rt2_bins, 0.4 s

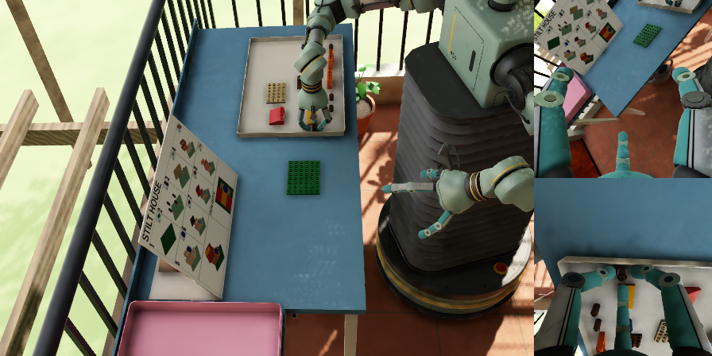R 464 -176 33, -1 0 -100, 71 -71 -1, 26, tips 0 -21 146, 18 11 147, -18 11 147. L 387 366 278, 57 -51 -64, -68 -73 -2, 142, tips 0 82 147, 71 -41 147, -71 -41 147. Base. Camera 805 1111 1332, -9 -65 -76, -97 23 -9

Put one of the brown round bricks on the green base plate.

0 128 128 127 128 128 128 211 128 130 127 126 126 128 130 126 128 128 128 128 128 128 128 0 128 128 128 128 128 128 128 128 128 128 128 128
